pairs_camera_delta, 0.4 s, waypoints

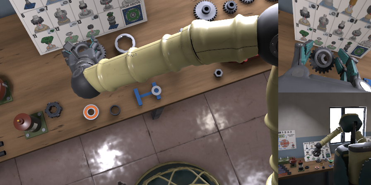R -189 -146 985, -23 -52 82, 94 -32 6, 77. Base. Camera 1822, 0 -20 -98

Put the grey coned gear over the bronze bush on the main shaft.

position x=+123 y=-26 z=-73 rotation rx=-0.1 ry=+0.3 rz=+0.2 grip=-10 | base forward=+0 left=+0 turn_left=+0.0
